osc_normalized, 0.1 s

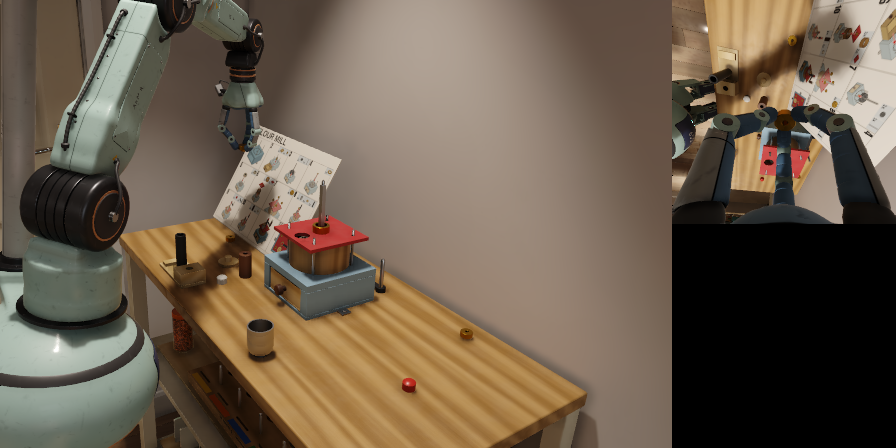R 426 336 290, 1 1 -100, 95 -31 0, 19, tips 0 -17 146, 16 9 146, -15 9 146. Base. Camera -203 -941 641, 54 76 -36, 82 -57 5

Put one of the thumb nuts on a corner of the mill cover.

[0.048, -0.152, 0.048, 0.003, -0.001, 0.024, 0.94, 0.000, 0.000, 0.000, 0.000, 0.000, 0.000, 0.000, 0.000, 0.000, 0.000, 0.000, 0.000]
